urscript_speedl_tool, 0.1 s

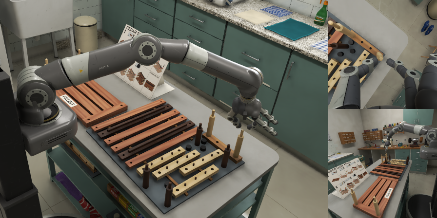R 412 915 1168, 18 95 25, 96 -11 -28, 22, tips 0 -24 176, 30 123 159, 0 22 178, -30 124 157. Base. Camera 1131, 4 59 81, 100 -8 0

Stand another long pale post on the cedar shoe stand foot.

speedl(in_tool([-0.007, -0.011, 0.047, 0.00, 0.00, 0.00]), a=5)
rq_move(217)
set_thumb([0.000, 0.000, 0.000])
set_index([0.000, 0.000, 0.000])
set_middle([0.000, 0.000, 0.000])
set_ring([0.000, 0.000, 0.000])
set_base([0.000, 0.000, 0.00])
